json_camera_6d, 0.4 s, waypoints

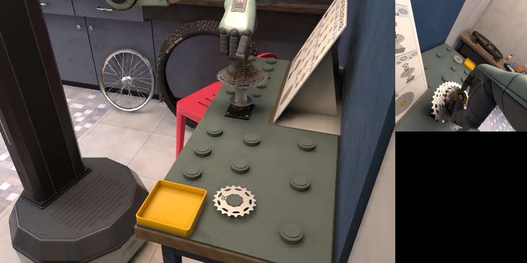R 113 -174 918, 2 82 57, -30 55 -78, 18, tips 22 30 129, 24 82 131, 8 52 85, -13 48 76. Camera 530, -3 -82 -57
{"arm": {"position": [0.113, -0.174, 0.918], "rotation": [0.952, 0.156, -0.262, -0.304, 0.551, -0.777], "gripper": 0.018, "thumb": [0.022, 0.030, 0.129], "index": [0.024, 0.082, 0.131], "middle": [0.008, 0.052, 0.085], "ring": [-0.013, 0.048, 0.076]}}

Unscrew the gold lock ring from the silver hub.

{"arm": {"position": [0.114, -0.172, 0.919], "rotation": [0.957, -0.190, 0.220, 0.289, 0.542, -0.789], "gripper": 0.003, "thumb": [0.024, 0.050, 0.121], "index": [0.026, 0.063, 0.123], "middle": [0.008, 0.052, 0.078], "ring": [-0.013, 0.050, 0.070]}}
